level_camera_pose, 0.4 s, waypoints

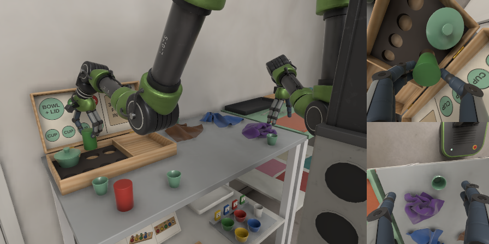R 426 318 974, 0 100 0, -79 0 -62, 126, tips 0 -75 146, 12 74 147, -12 74 147. L -368 318 825, 0 100 1, -93 -1 38, 43, tips 0 30 145, 12 -31 146, -12 -30 147. Base. Camera 1290, 0 32 95, 100 1 0
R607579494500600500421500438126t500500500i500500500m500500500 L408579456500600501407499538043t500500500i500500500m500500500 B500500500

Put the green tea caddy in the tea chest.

R606579494 L408586456499600500407499538028t500486496i500511497m500512497
